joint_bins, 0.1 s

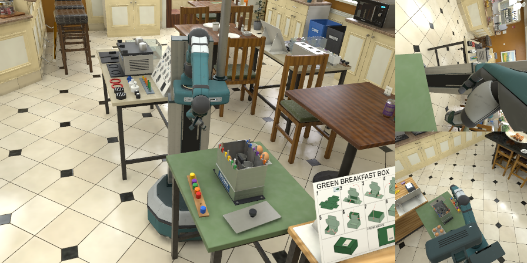R joints 3 41 84 103 133, 474 -7 253, -29 46 -84, -84 -54 0, 27, tips 15 18 125, 15 76 125, 6 44 74. Torso joints 677. Base. Camera 1842 -202 1033, -85 12 -51, 11 99 5

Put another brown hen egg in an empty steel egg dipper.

128 128 127 128 128 73 128 128 128 128 128 128 128 128 128 128 131 128 132
